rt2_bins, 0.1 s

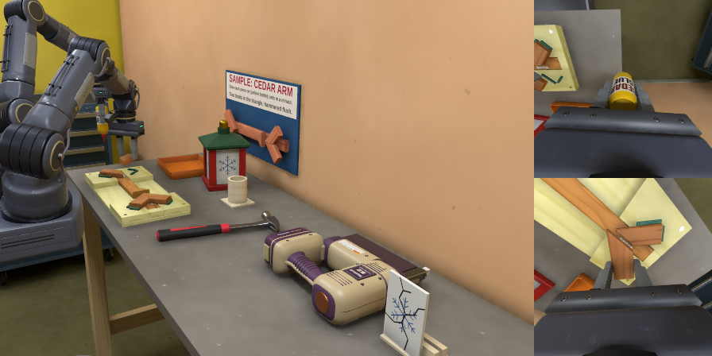R 395 255 955, 0 0 -100, -71 71 0, 37. L 371 505 1041, 0 0 -100, 10 100 0, 40. Base. Camera -37 -1391 1411, 49 82 -31, 86 -51 1

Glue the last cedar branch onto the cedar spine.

0 127 130 122 128 128 130 183 128 128 128 128 128 128 171 128 128 128
